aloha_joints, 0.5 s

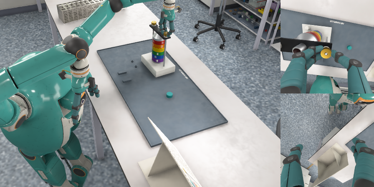R joints -12 146 62 97 -36 100 141, 319 -192 367, 0 0 -100, 1 100 0, 126, tips 0 -75 146, 12 74 147, -12 74 147. L joints 126 96 -101 70 -73 107 -43, 418 554 276, 0 0 -100, 75 -66 -1, 17, tips 0 16 145, 12 -18 146, -12 -18 146. Torso joints 473. Base. Camera 750 -881 1108, -24 72 -65, 95 32 1
[2.198, 1.678, -1.759, 1.214, -1.278, 1.864, -0.756, 0.14, 0.000, 0.016, 0.145, 0.012, -0.018, 0.146, -0.012, -0.018, 0.146, -0.218, 2.546, 1.087, 1.695, -0.626, 1.737, 2.461, 1.00, 0.000, -0.075, 0.146, 0.012, 0.074, 0.147, -0.012, 0.074, 0.147, 0.473, 0.000, 0.000, 0.000]

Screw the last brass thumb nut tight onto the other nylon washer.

[2.174, 1.684, -1.718, 1.219, -1.291, 1.874, -1.922, 0.02, 0.000, -0.006, 0.134, 0.012, 0.001, 0.138, -0.012, 0.000, 0.139, -0.217, 2.548, 1.088, 1.693, -0.626, 1.737, 2.461, 1.00, 0.000, -0.075, 0.146, 0.012, 0.074, 0.147, -0.012, 0.074, 0.147, 0.473, 0.000, 0.000, 0.000]
